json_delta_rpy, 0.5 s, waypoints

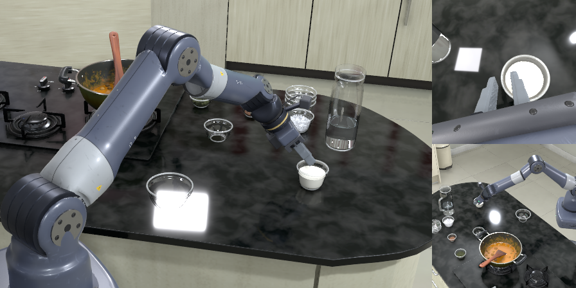R 759 84 51, 55 -33 -76, -45 -89 6, 24. Camera -256 -894 861, 52 70 -49, 81 -58 4

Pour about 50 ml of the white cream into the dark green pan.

{"arm": {"position": {"x": 1.5, "y": -0.6, "z": -5.7}, "rotation": {"roll": -0.1, "pitch": 0.2, "yaw": 0.7}}}
